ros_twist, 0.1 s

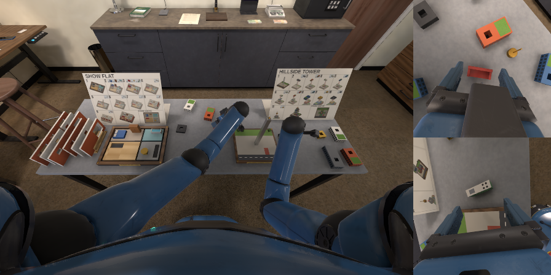R 502 -408 102, 24 -38 -90, -97 -6 -23, 94. L 666 -77 73, 43 32 -84, 61 -80 0, 84. Base. Head 0 56. Camera 102 0 740, 56 0 -83, 0 -100 0

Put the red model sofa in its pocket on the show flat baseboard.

right_twist: {linear: {x: 0.061, y: -0.117, z: -0.004}, angular: {x: -0.33, y: 0.47, z: 0.35}}
right_gripper: {position: 0.094}
left_twist: {linear: {x: 0.000, y: 0.000, z: 0.000}, angular: {x: 0.00, y: 0.00, z: 0.00}}
left_gripper: {position: 0.084}
cmd_vel: {linear: {x: 0.000, y: 0.000}, angular: {z: 0.00}}
head: {pan: 0.00, tilt: 0.00}
